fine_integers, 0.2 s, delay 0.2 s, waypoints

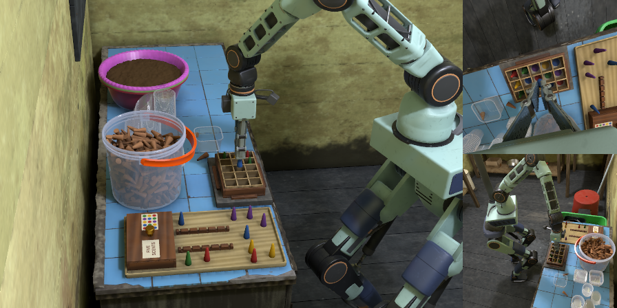R 358 -317 110, 0 1 -100, 37 93 1, 7. Base. Camera 1174 1014 1109, -43 -72 -54, -87 49 3
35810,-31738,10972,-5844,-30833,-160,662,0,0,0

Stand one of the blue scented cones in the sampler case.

34341,-35144,10592,-5856,-30971,17,757,-47,17,0
